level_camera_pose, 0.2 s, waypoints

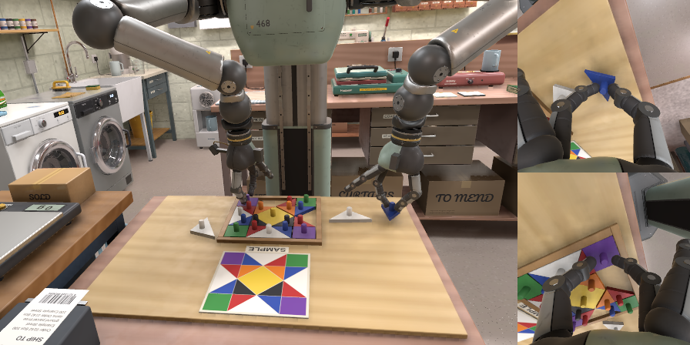R -54 403 890, 5 99 9, 45 -10 89, 21, tips 0 -20 145, 23 97 134, 0 19 147, -23 98 133. L 283 392 776, -8 99 6, 78 10 -62, 10, tips 0 14 145, 23 -102 130, 0 -13 147, -23 -102 130. Base. Camera 1243, -2 36 93, 100 6 0
R487601473505599509545490589021t500500500i500500500m500500500r500500500 L571598444492599506578510438010t500500500i500500500m500500500r500500500 B500500500

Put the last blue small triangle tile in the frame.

R486597473504599509544490589024t500498500i500505496m500501500r500504497 L569593445492599507575510435000t500496499i500504504m500505498r500505504
